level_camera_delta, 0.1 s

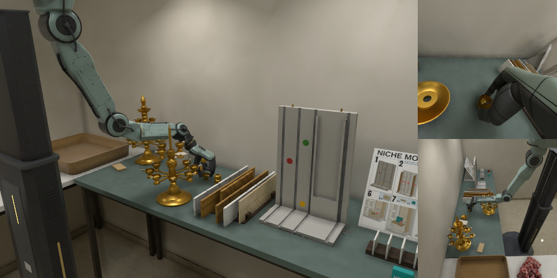R -33 650 1548, 0 100 0, 100 0 -6, 20, tips 20 28 149, 20 81 150, 8 53 87, -13 49 77. Base. Camera 1484, -1 29 96, 100 3 0

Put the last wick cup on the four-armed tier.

R500500500500500500484t500512498i501489498m500500496r500500497 B500500500
